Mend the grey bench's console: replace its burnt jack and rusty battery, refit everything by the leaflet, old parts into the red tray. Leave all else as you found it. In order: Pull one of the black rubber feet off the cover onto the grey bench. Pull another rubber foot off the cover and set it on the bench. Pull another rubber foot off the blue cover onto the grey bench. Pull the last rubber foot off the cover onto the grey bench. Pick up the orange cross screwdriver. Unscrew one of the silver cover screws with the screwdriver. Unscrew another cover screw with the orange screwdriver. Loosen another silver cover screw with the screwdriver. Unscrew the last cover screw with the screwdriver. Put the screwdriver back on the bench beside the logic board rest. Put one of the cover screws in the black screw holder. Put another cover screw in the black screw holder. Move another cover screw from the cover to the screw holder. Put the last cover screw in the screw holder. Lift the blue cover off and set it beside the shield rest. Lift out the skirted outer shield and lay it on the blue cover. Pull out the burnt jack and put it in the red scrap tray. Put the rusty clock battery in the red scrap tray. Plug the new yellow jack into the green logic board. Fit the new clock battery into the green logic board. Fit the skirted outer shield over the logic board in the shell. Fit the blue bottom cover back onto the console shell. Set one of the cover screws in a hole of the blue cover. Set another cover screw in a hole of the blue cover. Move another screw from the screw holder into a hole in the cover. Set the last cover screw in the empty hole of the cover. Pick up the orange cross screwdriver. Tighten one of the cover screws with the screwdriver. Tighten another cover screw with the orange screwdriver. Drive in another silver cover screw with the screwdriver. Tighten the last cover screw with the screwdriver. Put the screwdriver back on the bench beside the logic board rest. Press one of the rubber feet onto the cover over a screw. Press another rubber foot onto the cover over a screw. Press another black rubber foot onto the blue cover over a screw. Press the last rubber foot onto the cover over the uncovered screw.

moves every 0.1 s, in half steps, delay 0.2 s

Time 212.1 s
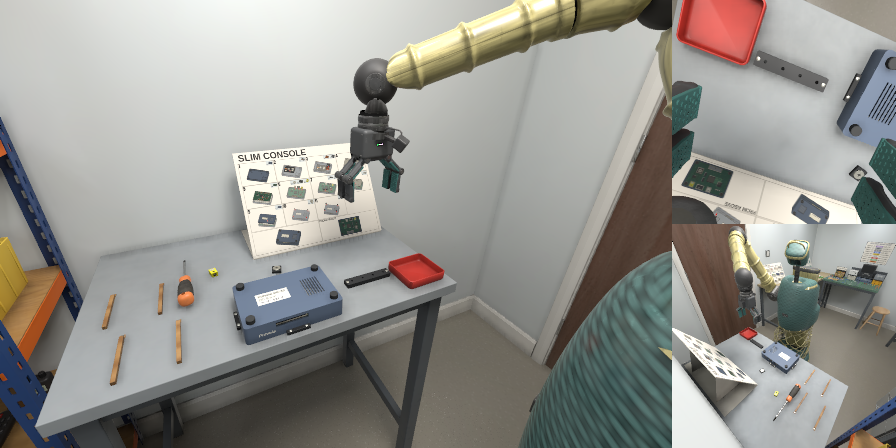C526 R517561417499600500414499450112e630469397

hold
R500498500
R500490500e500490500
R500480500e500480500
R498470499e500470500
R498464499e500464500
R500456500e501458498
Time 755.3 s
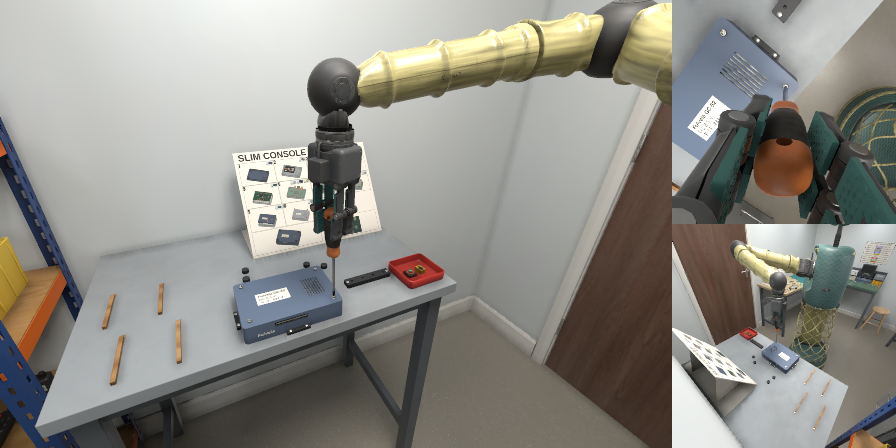C526 R497563382498600500574501433030e614486402

R503488499498430499500
R501494498500412500500e499510502
R500498500500402500500
R502500501500400500500
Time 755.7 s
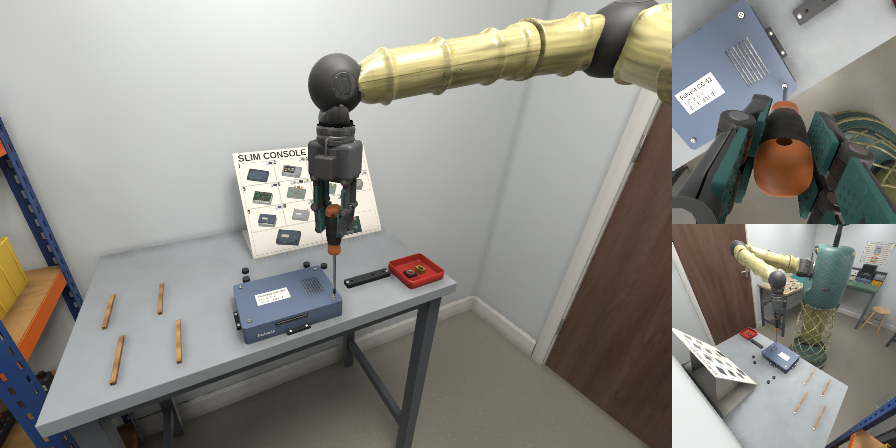C526 R498561382499600499597501476030e615487402

R502498501500398500500e499510502
R503498499500396500500
R500500500500396500500
R500500500498396499500
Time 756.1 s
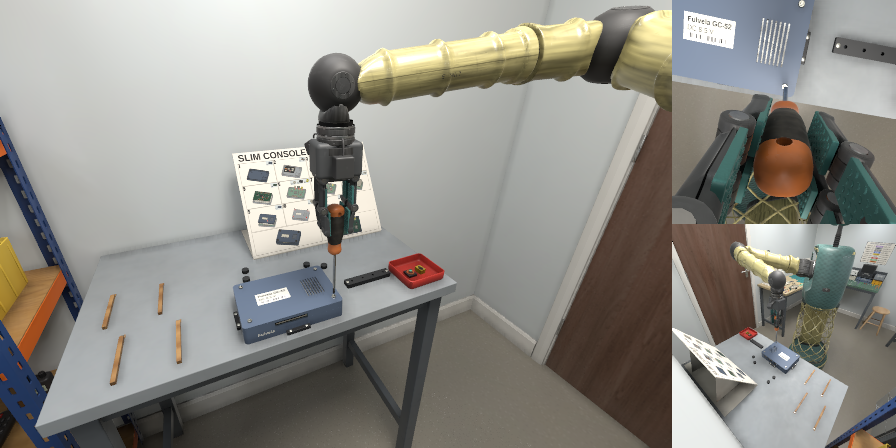C526 R498561382500600499587501549030e616489402

R500498500498396499500e496512503
R500498500500396500500
R499500502500396500500
R499500502500394500500
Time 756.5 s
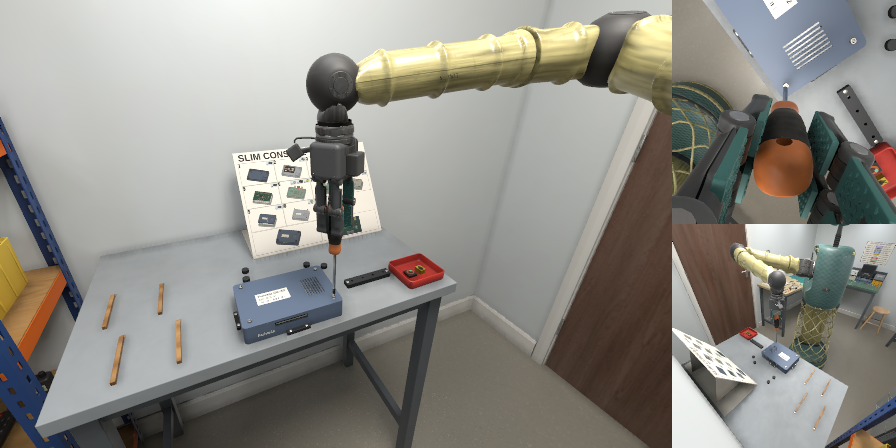C526 R498561382501600499528501596030e615491403

R497498501500396500500e499508502
R498498499500396500500
R498498499500396500500
R497500501500394500500
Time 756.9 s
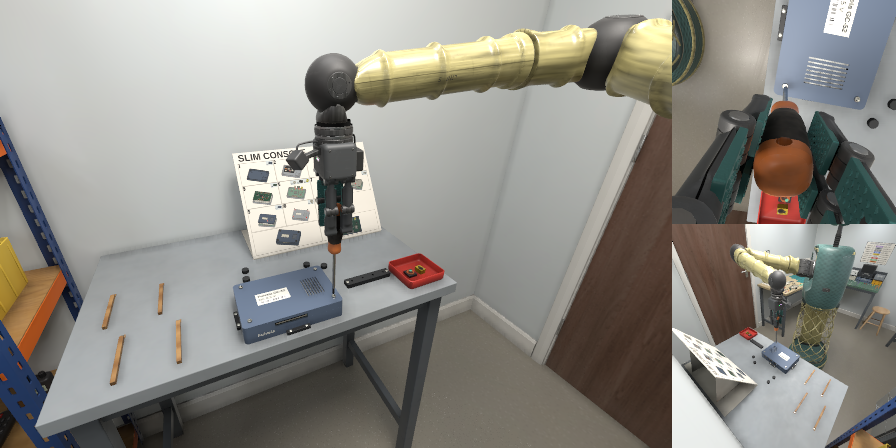C526 R498561383502600500452501588030e615492403

R498500499500394500500e499510502
R498498499500396500500
R496498498500396500500
R496498498500396500500
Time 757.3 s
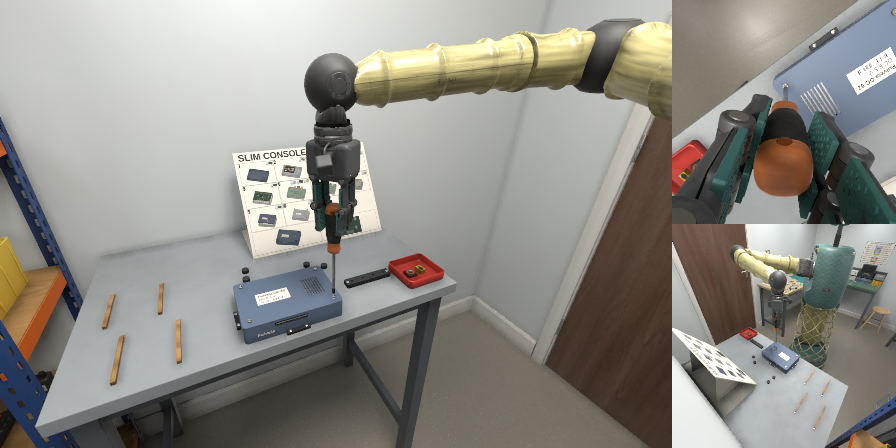C526 R498561383501600501404501528030e615493403

R497500496501394498500e499510502
R497500496501396498500
R497502496498396499500
R499506497498396499500
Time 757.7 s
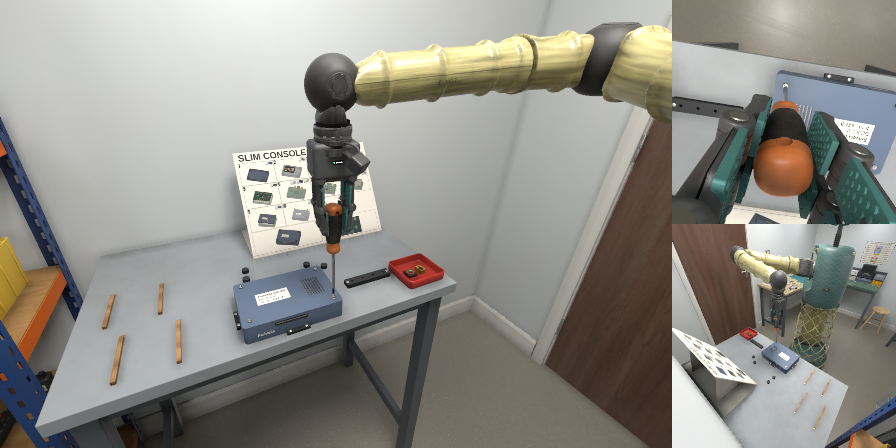C526 R497561383500600502412501452030e614494403

R499512497500396500500e504516502
R499512497500442500500e504512502
R500508500500526500500e502504501
R501508503500584500500
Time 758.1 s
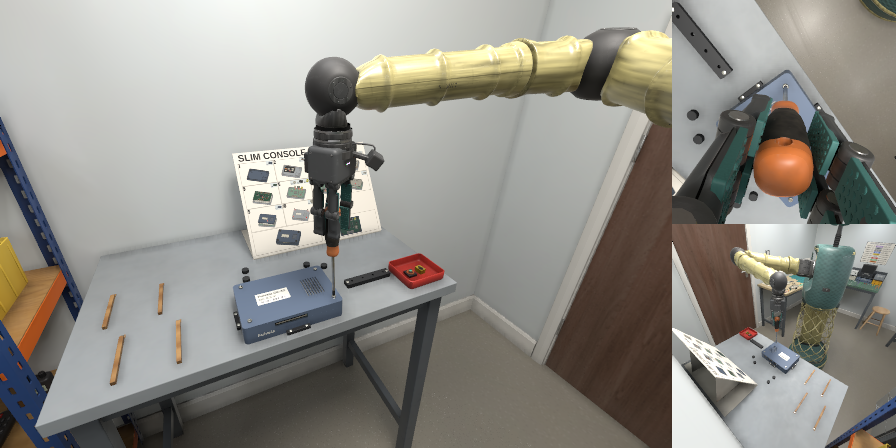C526 R497562382499600502459501409030e615496404

R501506503500604500500
R502506501500606500500
R502506501500606500500e500500500
R502506501500606500500
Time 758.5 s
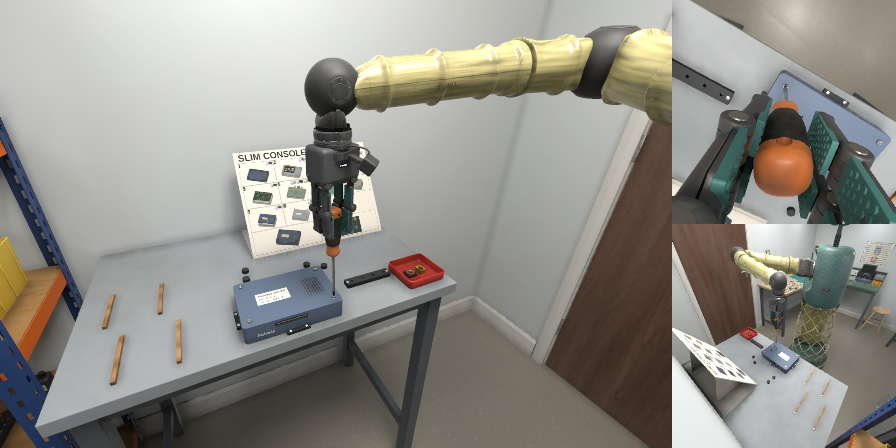C526 R497563383500600502415501447030e614495403

R502506501500606500500
R503506499500606500500
R503506499502608501500e504500500
R501506498500606500500
